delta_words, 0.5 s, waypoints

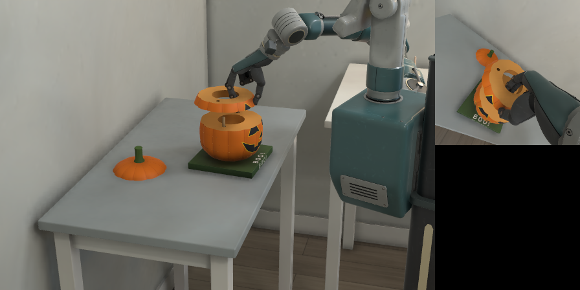R 62 652 1756, -1 100 0, -94 -1 34, 34, tips 15 23 124, 23 72 125, 7 73 125, -11 42 56, -22 42 51. Base. Camera 841, -1 41 91, 100 2 0

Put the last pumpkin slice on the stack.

R right 15 down 19 away 14 tipaway 0 close 15t501519495i499490498m499491498r500500500l501500501 B500500500
